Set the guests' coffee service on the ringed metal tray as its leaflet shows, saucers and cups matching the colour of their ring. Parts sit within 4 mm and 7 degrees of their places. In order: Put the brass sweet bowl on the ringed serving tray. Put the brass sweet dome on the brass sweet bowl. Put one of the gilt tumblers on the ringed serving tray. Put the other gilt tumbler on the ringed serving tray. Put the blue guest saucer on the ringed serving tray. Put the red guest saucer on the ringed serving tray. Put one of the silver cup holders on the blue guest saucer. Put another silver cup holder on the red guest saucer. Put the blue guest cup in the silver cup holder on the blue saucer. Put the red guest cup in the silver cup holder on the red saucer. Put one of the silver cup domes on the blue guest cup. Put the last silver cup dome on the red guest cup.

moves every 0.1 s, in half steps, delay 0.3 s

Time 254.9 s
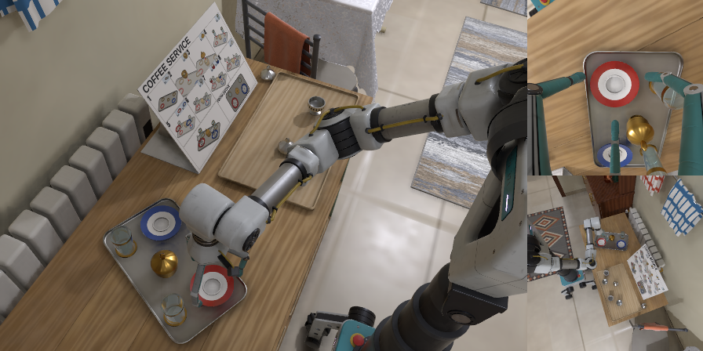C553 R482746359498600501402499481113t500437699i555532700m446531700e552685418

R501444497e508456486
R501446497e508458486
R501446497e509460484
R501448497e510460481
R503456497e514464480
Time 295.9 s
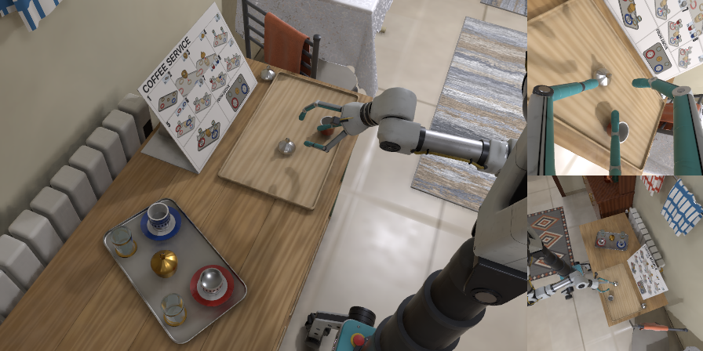C553 R546736468443572540521466592067t500460699i535520700m466520700e668682399

R555510541502516499500
R537512529
R519508516500506500500
R507504508500504500500
hold
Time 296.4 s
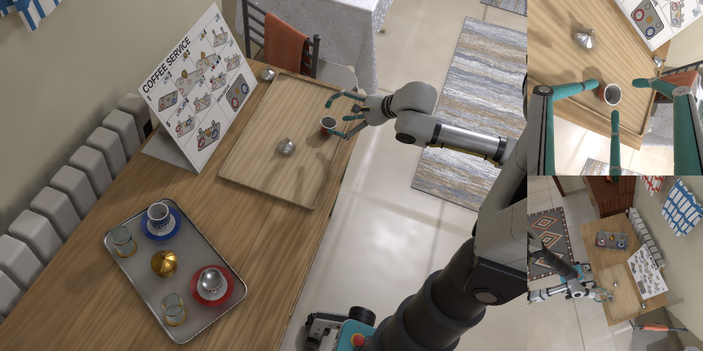C553 R564738482451572548535465587067t500460699i535520700m466520700e674678395

R500498500
hold
hold
hold
hold
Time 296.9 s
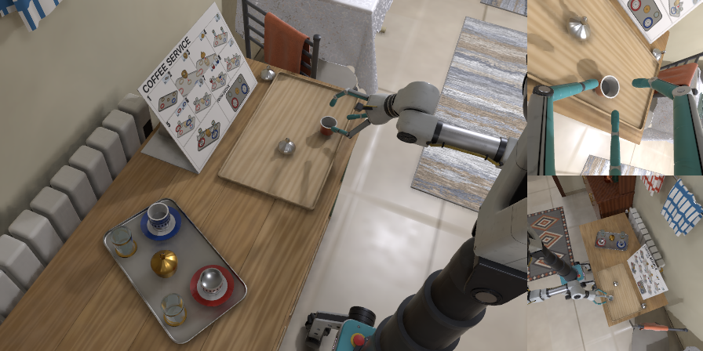C553 R566739484452572549537466586067t500460699i535520700m466520700e674678395

R497498497
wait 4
R492510507
R482522515
R475534523
R473538524
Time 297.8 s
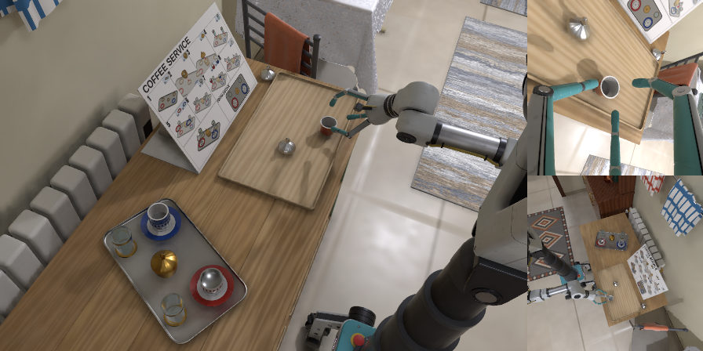C553 R566739484452572550537465586067t500460699i535520700m466520700e674679394

R475534523
R479530519
R482522515
R485518512
R488512509
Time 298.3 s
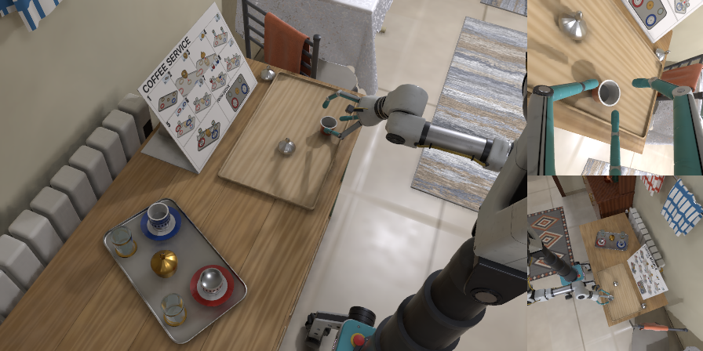C553 R561746489452572550537465586067t500460699i535520700m466520700e668682397

R493508505
R496504501
R498500501
hold
Rt500503500i497498500m503498500
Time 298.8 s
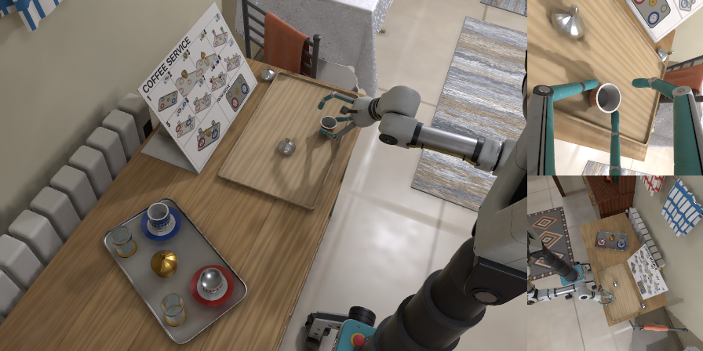C553 R559749490452572550537465586067t500460699i535520700m466520700e665684399

Rt500508500i492496500m508495500
Rt500501500i498499500m502499500
Rt500506499i492495498m508496498
Rt500508498i490494497m509494497
Rm510494498
Rt500507499m508493499
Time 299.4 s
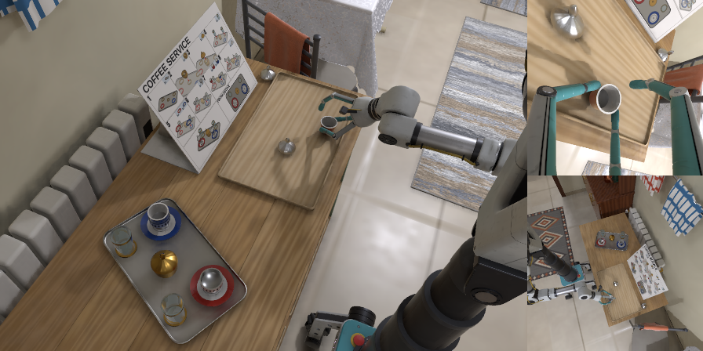C553 R559749491452572550537465586057t500464700i530518700m470517700e665684399

Rt500507499i498499500
Rm506491498
hold
hold
R499488498e508494514
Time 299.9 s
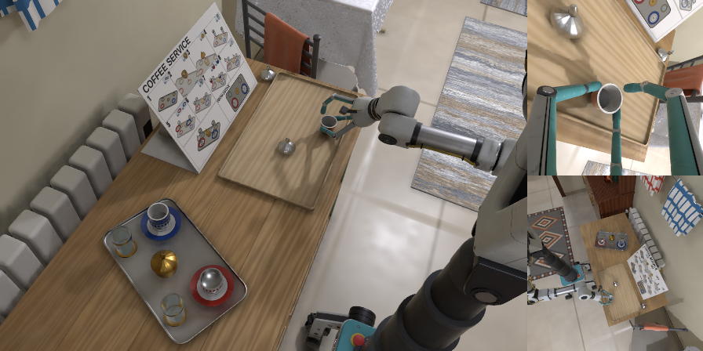C553 R559749491452572550537465586045t500468699i520511697m474518699e665684399

R498478494
R490466480500494500500
R478462461500490500500m505490498
R462462435500482500500
R448466411500476500500
R436470392500470500500e513490506
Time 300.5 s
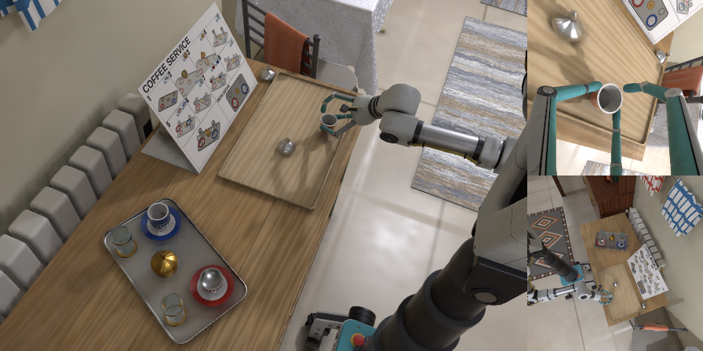C553 R558746489451572549535465587044t500468699i519511697m474518699e667682400

R427472380500466500500e510492509
R425476375500464500500e505494513
R422478372500464500500e498498516
R421478370500464500500
R421478370500462500500
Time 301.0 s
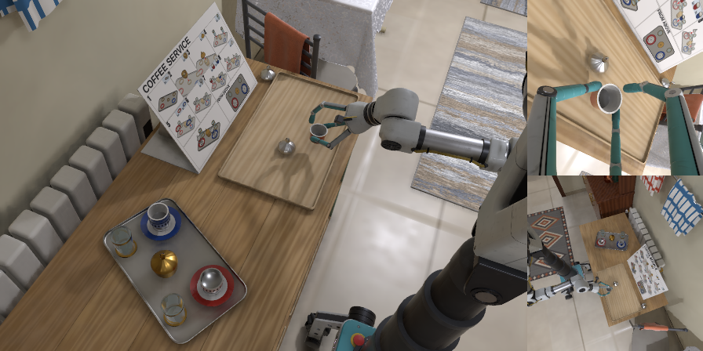C553 R546740469443572539518465592045t500467699i519511697m473517699e668682400

R422480372498462501500
R422482372498462501500
R421484370498462501500e466514524
R419484370500462500500e458516525
R419484370500462500500e452518525
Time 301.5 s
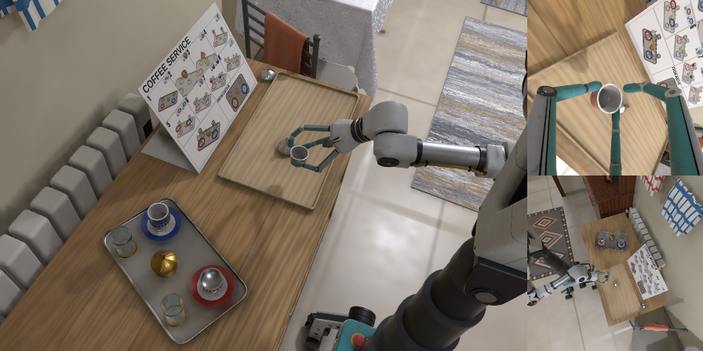C553 R530737443435572524495465594045t500467699i519511697m473517699e665683402

R421484370500464500500e446520526
R421486370498464501500e438522522
R421486370498462501500e431522521
R419486370498462501500e423522517
R419486370500462500500e418522515
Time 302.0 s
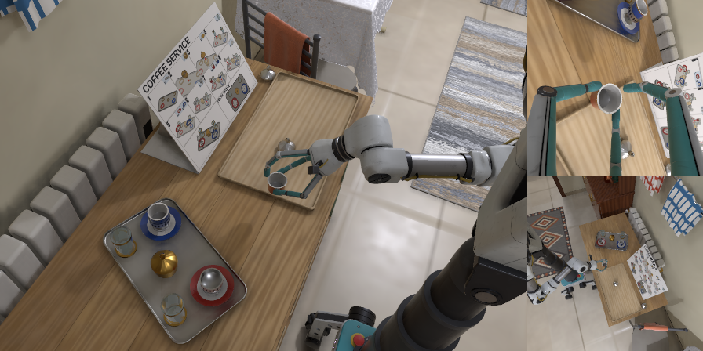C553 R515734417432572508473465590045t500467699i519511697m473517699e654687404

R419488370500462500500e410522512
R419490370500462500500e407520509
R419490370500462500500e402518506
R419492370500464500500e397514501
R421492374498464501500
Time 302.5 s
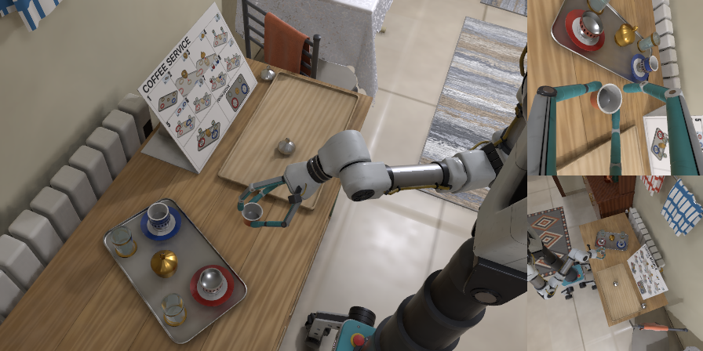C553 R499732391432572491452465580045t500467699i519511697m473517699e638692406

R426494383498466501500
R437498398498470501500
R449502415500476500500
R465510438500482500500
R478514461
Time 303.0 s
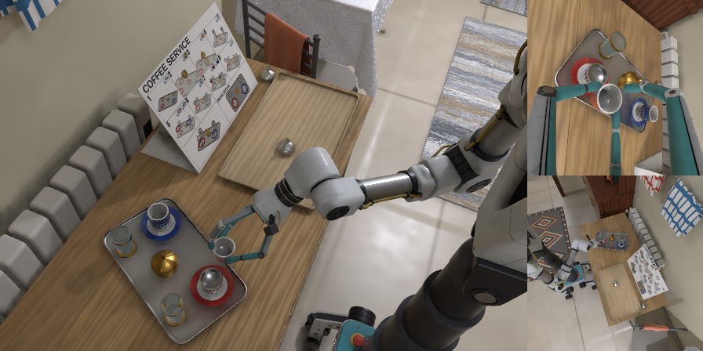C553 R486732368435572476436465569045t500467699i519511697m473517699e622694405

R490512480
hold
hold
hold
hold
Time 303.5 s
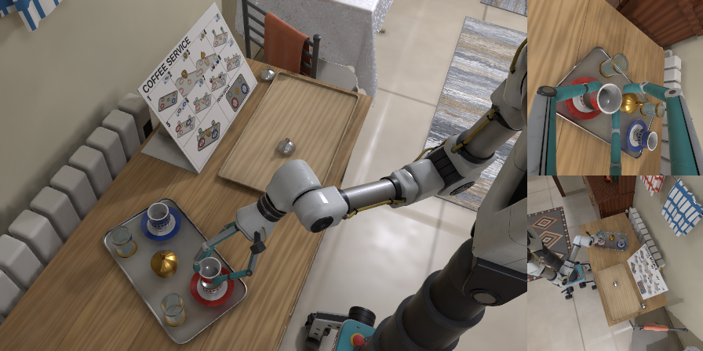C553 R480734358438572470430465562045t500467699i519511697m473517699e612695403

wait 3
R504498499
hold
hold
R501498497
hold
hold
R501510497
R501522497499500498500
R501532497
R501532497
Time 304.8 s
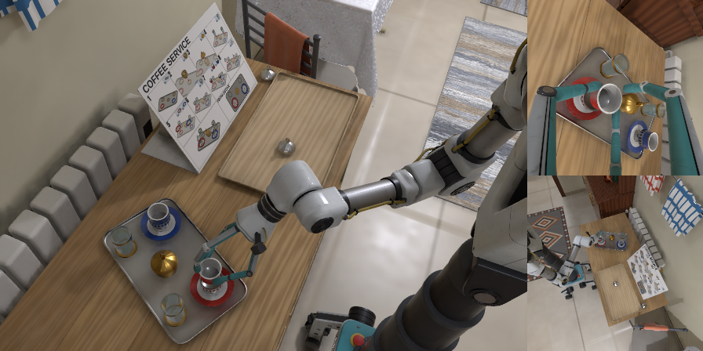C553 R480734358438572470430465562045t500467699i519511697m473517699e612695403

R501530497
R501526497
R501520497
R501516497
R501510497
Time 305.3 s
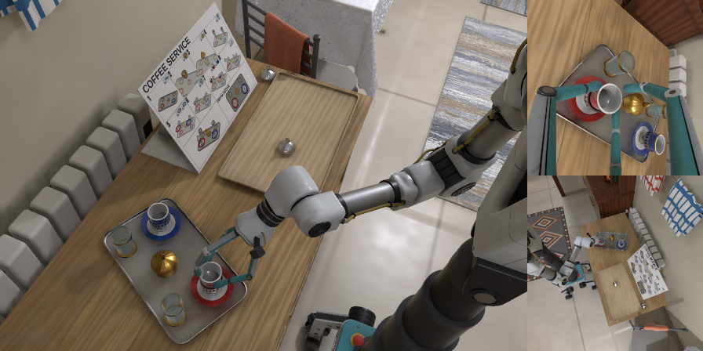C553 R480740358438573470429466562045t500467699i519511697m473517699e613695402

R501506497t500505499m504492498
Rt500502500m501497500
Rt500499500m500501500
Rt500499500i501501500m499501500
Rt500498500i502501500m498501500
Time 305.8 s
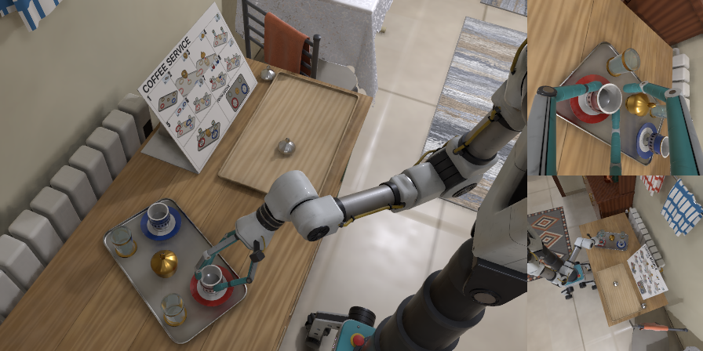C553 R480743358438573470430466562045t500467699i519511697m473517699e613695401

Rt500498500i503502500
Rt500494500i508504501m495502500
Ri511506501
Rt500498500i510506501m496501500
Ri506504501
